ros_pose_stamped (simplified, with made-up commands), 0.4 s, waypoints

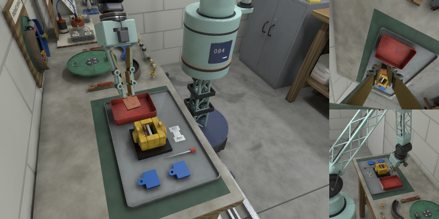R 370 -545 137, 43 -2 -90, -27 95 -15, 21. Base. Camera 1028 -633 637, -69 25 -68, 34 94 1
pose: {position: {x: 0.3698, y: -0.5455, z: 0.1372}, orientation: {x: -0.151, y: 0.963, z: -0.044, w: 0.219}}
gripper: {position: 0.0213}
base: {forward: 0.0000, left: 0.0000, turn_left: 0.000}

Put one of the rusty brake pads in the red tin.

pose: {position: {x: 0.3362, y: -0.5570, z: 0.0895}, orientation: {x: 0.000, y: 0.954, z: 0.000, w: 0.299}}
gripper: {position: 0.0000}
base: {forward: 0.0002, left: 0.0000, turn_left: 0.000}
